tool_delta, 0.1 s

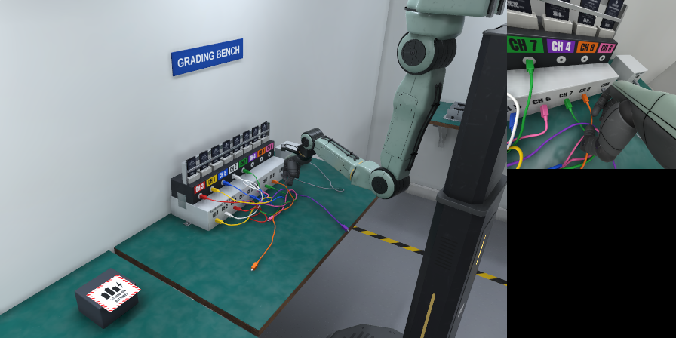R 148 804 1483, -22 96 -17, -10 15 98, 11, tips 23 35 129, 23 77 131, 8 53 90, -13 48 80. Base. Camera 860, 1 45 90, 100 -2 0

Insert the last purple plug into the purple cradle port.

R501489499505498471500t500500500i500500500m500500500r500500499 B500500500
